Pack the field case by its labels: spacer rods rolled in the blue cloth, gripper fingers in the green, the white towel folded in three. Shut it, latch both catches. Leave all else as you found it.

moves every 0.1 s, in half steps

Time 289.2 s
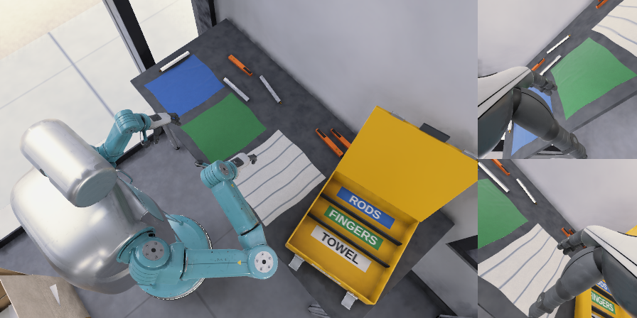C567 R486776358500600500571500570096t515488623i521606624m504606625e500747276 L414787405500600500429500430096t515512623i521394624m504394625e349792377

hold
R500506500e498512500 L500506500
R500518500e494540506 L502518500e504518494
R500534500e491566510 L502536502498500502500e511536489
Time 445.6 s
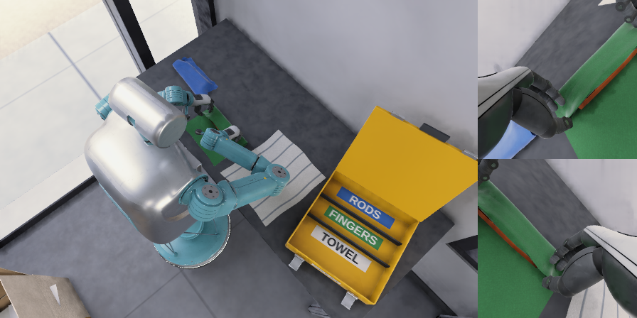C567 R476824411500600500572500570031t515523624i522570626m504568625e517784351 L445824449500600500415500448030t516476624i521430626m503431625e359808442

R494500498t500496500i500504500 L496500498t500504500i500496500
R496500498 L494500496500502502500
R496500496
R494498496i500499500 L496498498500500500500
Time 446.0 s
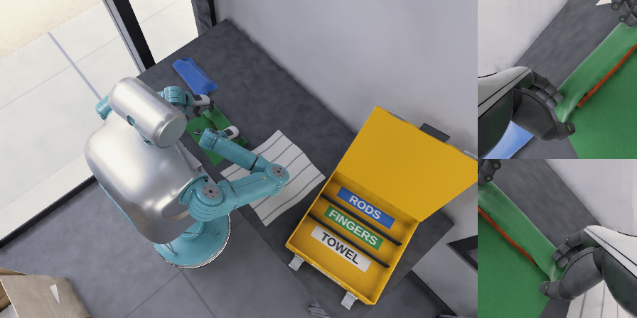C567 R475824410500600500572500569040t515519624i521575625m504574625e517785351 L444824449500600500415499448039t516480624i521426625m504426625e358808442

L496498496
R496500498 L494498496
hold
hold
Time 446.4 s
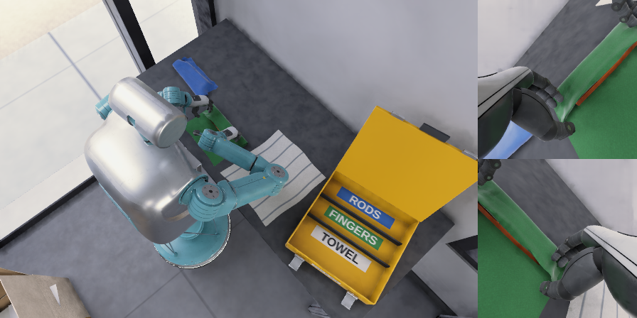C567 R474824409500600500572500569040t515519624i521574625m504574625e516785352 L443824448500600500415500448039t516480624i521426625m504426625e357808441

hold
R498494500 L500496500
R498488498 L500490500
R498482498 L500484500
R498480498 L498480498
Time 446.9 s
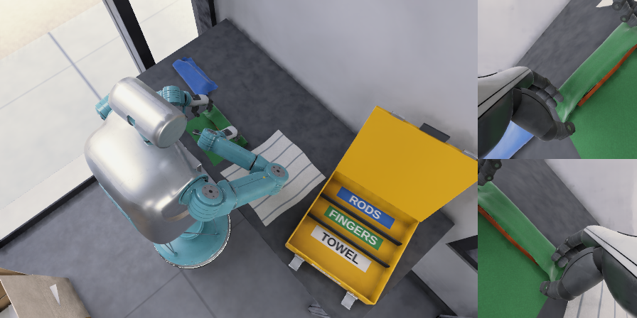C567 R474822409500600500572500569040t515519624i521574625m504574625e516784352 L443822448500600500415500448039t516480624i521426625m504426625e358808442

R498478498500498500500 L500480500
R498480498 L502484500
R500486500 L502490500
R500492500
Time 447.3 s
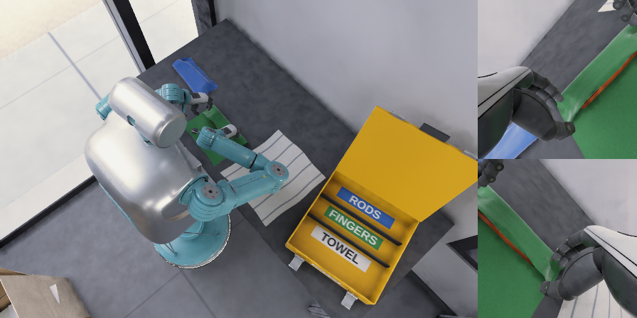C567 R473818409500600500571500570040t515519624i521574625m504574625e517783353 L444818448500600500415500448039t516480624i521426625m504426625e361807443

R500496500
hold
R500500500
hold
B499500500
B491503499
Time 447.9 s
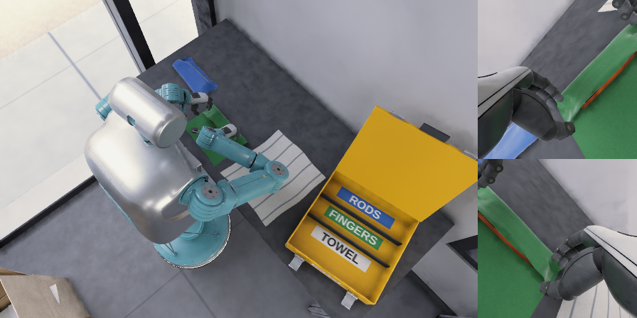C567 R473817409500600500571500570040t515519624i521574625m504574625e516783354 L443818448500600500415500448039t516480624i521426625m504426625e361807443

B478509497
B465515495
B456518494
B453519494
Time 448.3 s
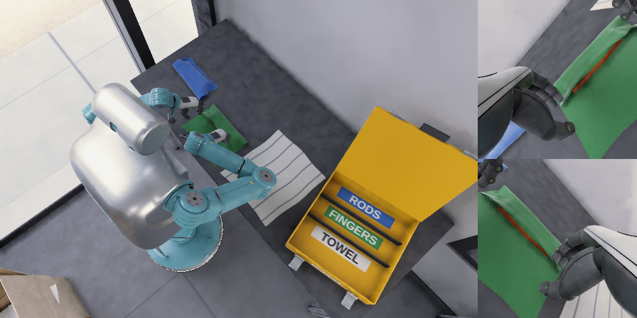C567 R460817402500600500572500569040t515519624i521574625m504574625e502783346 L431818442500600500414500449039t516480624i521426625m504426625e348807438

B458517495
R500500500 B468512496
B483507498
hold
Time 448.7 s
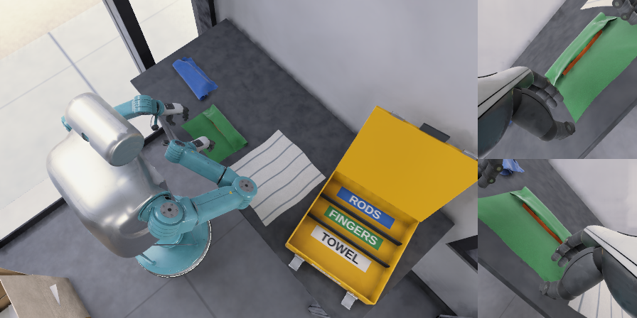C567 R446817395500600500573500568040t515519624i521574625m504574625e488783339 L417818435500600500413500450039t516480624i521426625m504426625e334807433

L504502502500498502500
hold
hold
hold
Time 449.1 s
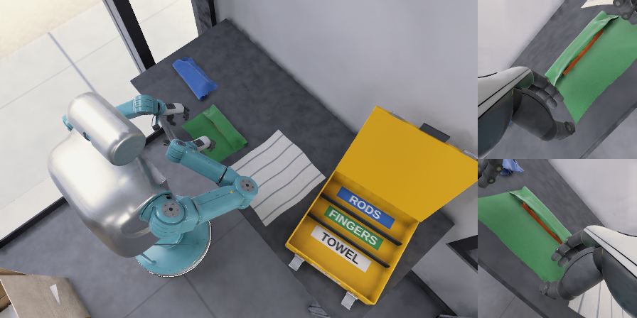C567 R446817396500600500573500568040t515519624i521574625m504574625e488783340 L418818436499600500414499449039t516480624i521426625m504426625e335808433

hold
hold
hold
R506504500 L506504500
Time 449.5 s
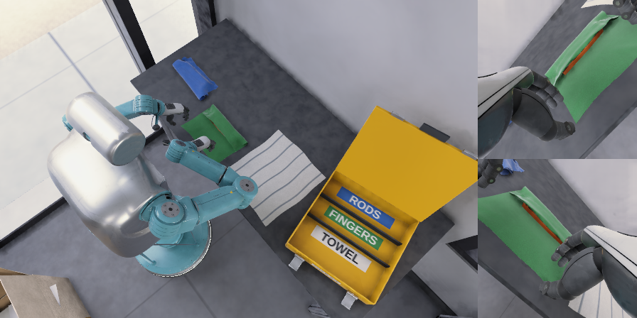C567 R446817396500600500573500568040t515519624i521574625m504574625e488783339 L418818436499600500414499449039t516480624i521426625m504426625e335808433

R514510503 L512510501
R522518505500498500500 L520514501
R526522508 L524516503500498500500
R530522506 L528518504
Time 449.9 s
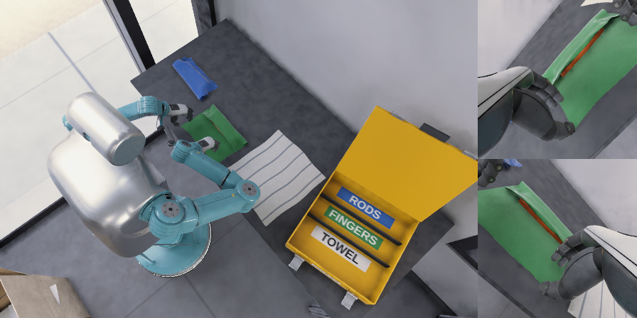C567 R451821397500600500573500569040t515519624i521574625m504574625e490783336 L421821436499600500414499449039t516480624i521426625m504426625e338809432

R530522506500498502500 L528520502500498500500
R528520506 L524518501
R524518505 L520514501
R516512505 L514512503
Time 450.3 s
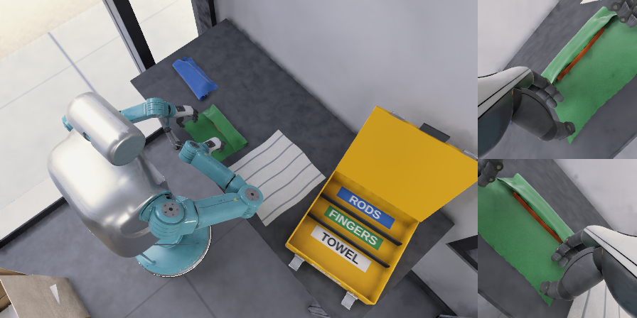C567 R457825398499600499572501569040t515519624i521574625m504574625e493783331 L427825436499600500415499448039t516480624i521426625m504426625e342810431

R512508503 L510508501
L506504500
R502502500
R500500500500498500500 L500500500500498500500
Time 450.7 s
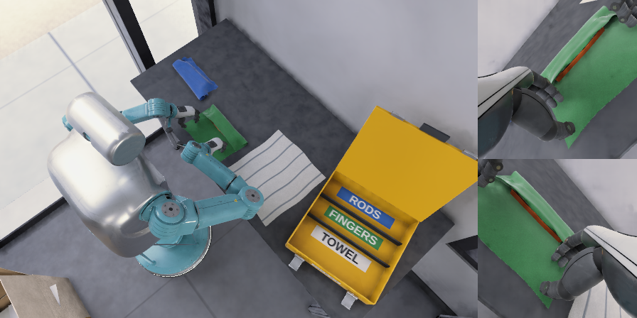C567 R458826398499600499572501569040t515519624i521574625m504574625e493783330 L428826436499600500415499448039t516480624i521426625m504426625e343810431

R500500500
hold
hold
R500504500 L500504500
R500510500 L500508500
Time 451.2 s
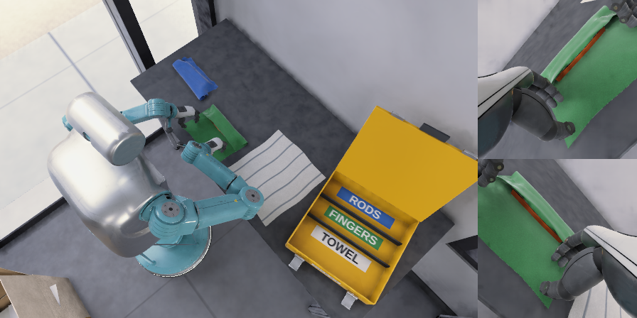C567 R458826398499600499571501570040t515519624i521574625m504574625e493783329 L428826436499600500415499447039t516480624i521426625m504426625e343810430

R500512500 L500512500
R500510500 L500512502
R500510500 L500510502
R500510500500502500500 L500508500
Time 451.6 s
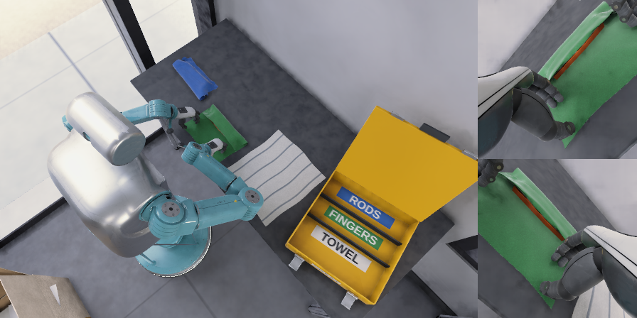C567 R458829398499600499571501570040t515519624i521574625m504574625e493784329 L428829437499600500415499447039t516480624i521426625m504426625e342810430

L500506498
R498502502
hold
R500500500
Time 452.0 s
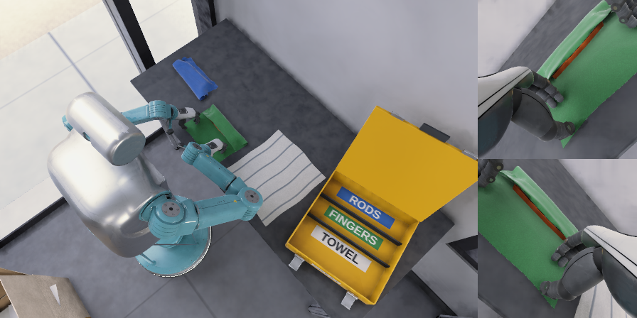C567 R458830398499600499572501569040t515519624i521574625m504574625e492784329 L428830436499600500415499447039t516480624i521426625m504426625e341811430

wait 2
R500502500 L500502500
R500504500 L500504500
R500506500 L500506500
R500506500 L500506500
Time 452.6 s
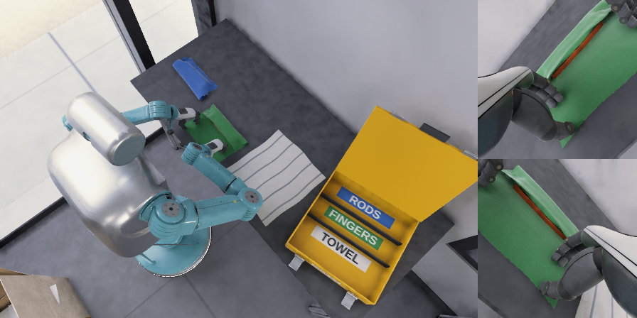C567 R458830398499600500572501569040t515519624i521574625m504574625e492784329 L428830436499600500415499447039t516480624i521426625m504426625e341811429

R500508500 L500506500
hold
Rt500501500
L500506500
Ri500501500
hold
Li500499500
R500506498t500505500i500496500m500496500 Lt499495500i500505500m500505500
L498506500
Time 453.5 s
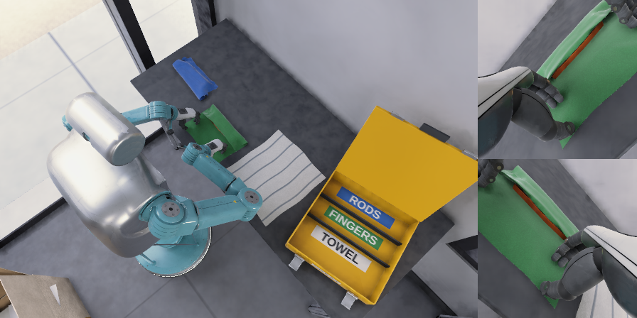C567 R458830398500600500572500569039t515519624i521574625m504573625e492785329 L428830436500600500415500447039t516480624i521427625m504427625e341811429

Rm500496500 Lm500505500
R498504498t500504500i500496500m500496500 Lt500496500i500505500m500505500
Rt500504500i500496500m500496500 Lt500496500i500505500m500505500
R500506500t500504500i500496500m500496500 Li500505500m500505500
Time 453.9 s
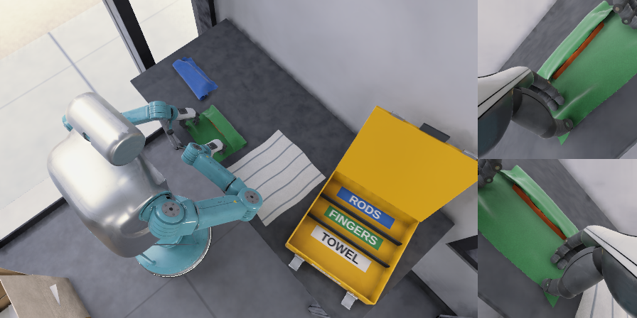C567 R458830398499600500572501569029t515524624i521569625m504568625e492785329 L428830436500600500415500447026t515474624i521433625m504434625e341811429

Rt500504500i500496500m500496500 Lt500496500i500505500m500505500
Rt500504500i500496500m500496500 Lt500496500i500505500m500505500
R500506498t500505500i500495500m500496500 Lt500496500i500505500m500505500
Rt500505500i500495500m500496500 Lt500496500i500505500m500505500
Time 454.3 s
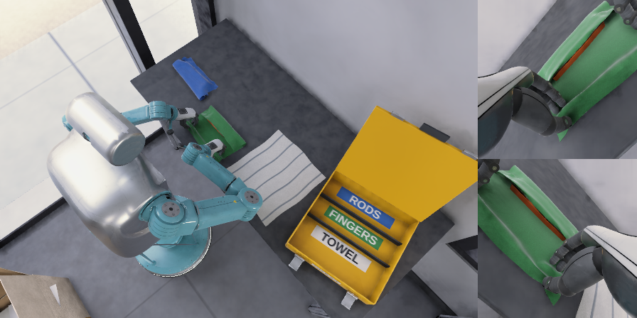C567 R458830398499600500572501569021t515528624i521565625m504563625e492785329 L428830436500600500415500447016t515470624i521438625m504440625e341811429

Rt500505500i500495500m500496500 Lt500496500i500505500m500505500
Rt500505500i500495500m500496500 L498506500t500496500i500505500m500505500
Rt500505500i500494500m500495500 Lt500496500i500505500m500505500
Rt500505500i500494500m500495500 Lt500496500i500505500m500505500
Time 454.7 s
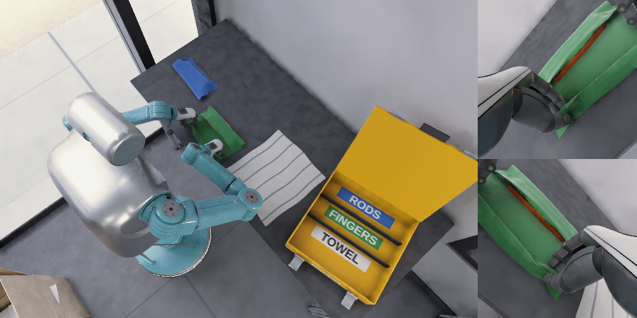C567 R458830398499600500572500569010t515533625i522560626m504558625e492785329 L428830436500600500415500447005t515465624i521444626m504446625e341811429

Rt500505500i500494500m500495500 Lt500495500i500506500m500505500
R500506498t500505500i499493500m500495500 Lt500495500i500506500m500505500
Rt500505500i499493499m500495500 Lt500495500i500506499m500505500
Rt500506500i500492498m500495500 Lt500494500
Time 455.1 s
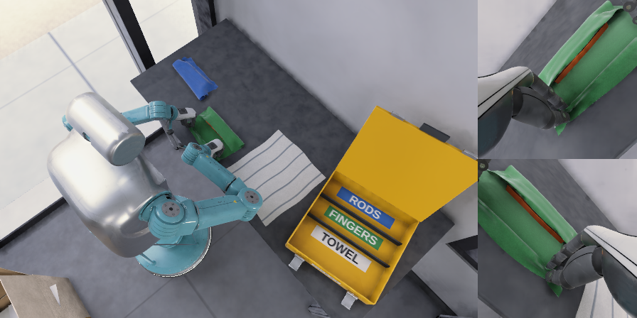C567 R458830398499600500572500569000t515538625i521553626m504552625e492785329 L428830436500600500415500447000t515462625i522449626m504451626e341811429

Rt500507500i500493498m500495500 L498506500t500492498i499507498m500503499
Rt501507498m500498499 Lt502480492i497515494m501506496
Rt502519492i498486494m501494496 L498506500t503470486i496522490m501510494
Rt504531486i497479490m501489494 Lt504467484i498524488m501511494
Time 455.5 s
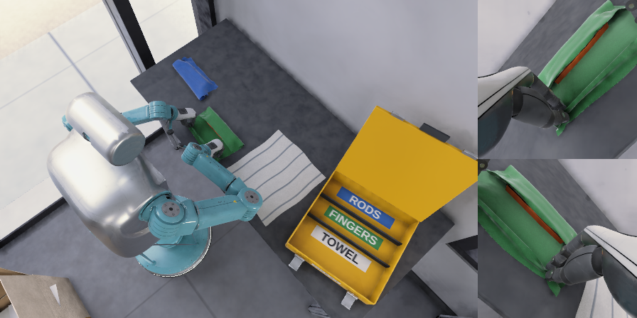C567 R458830398499600500572501569000t515540625i522551626m504550626e492785329 L428830436499600500415499447000t514462625i518449625m504453625e341811429

R500506498t504534484i496477489m501489494
Rt504533484
R500506498 L498506500
R500506496
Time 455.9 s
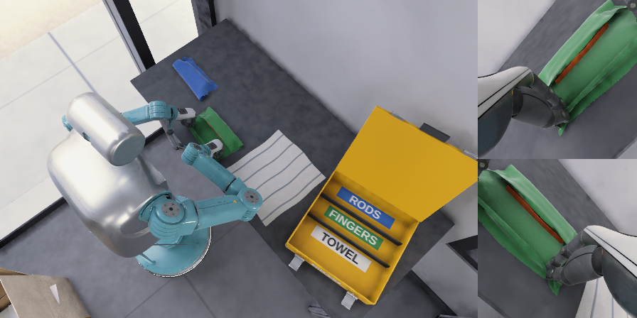C567 R458830398499600500572501569000t515542625i522550626m502547624e492785329 L428830436499600500415499447000t515461625i521450626m505453625e341811429

R498506496t504532485 L496506500
hold
L496504500
R498506496t504532485 L496506500
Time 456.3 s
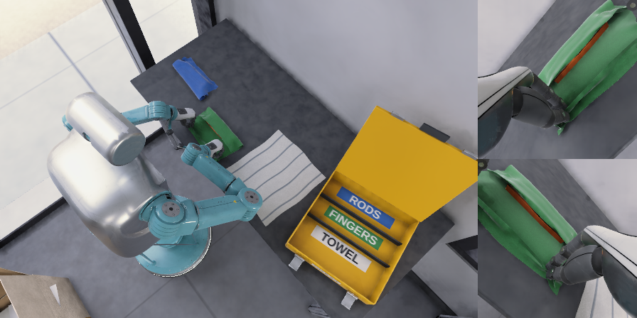C567 R458830398499600500572500569000t515542625i523551626m502547624e492785329 L428830436499600500415499447000t515461625i521450626m505453625e341811429

L496506500
R498508496m503491496
R498506496 L496504500
Rm502491495 L496506498
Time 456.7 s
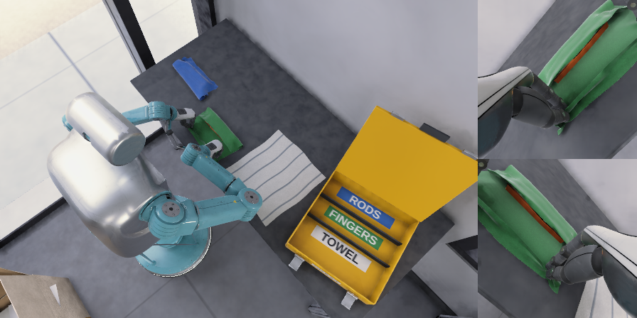C567 R457830398499600500572500569000t515542625i523551626m504548625e492785329 L427830436499600500415499447000t515461625i521450626m505453625e340811429

R498508496m501490494
hold
hold
R500506498
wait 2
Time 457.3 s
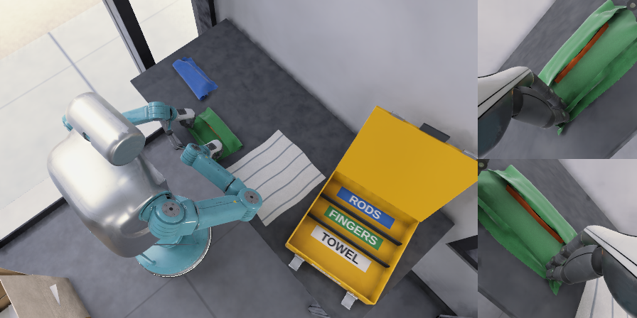C567 R457830398499600500572500569000t515542625i523551626m503547625e492785329 L427830436499600500415499447000t515461625i521450626m505453625e340811429

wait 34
R500500498 L500500502
R502494500 L500492502
R504484502498498500500 L504482504500502500500
R506476504i496477489 L506476504
